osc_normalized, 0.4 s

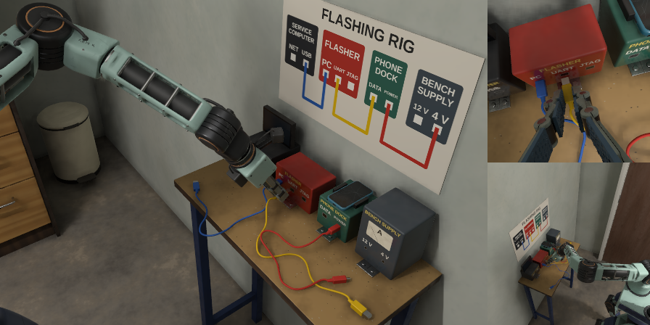R 693 45 54, 55 8 -83, 14 -99 0, 14. Camera 244 -634 745, 37 71 -60, 88 -47 0

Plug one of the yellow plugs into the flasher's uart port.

[0.080, 0.015, 0.000, 0.000, 0.000, 0.000, 1.00]
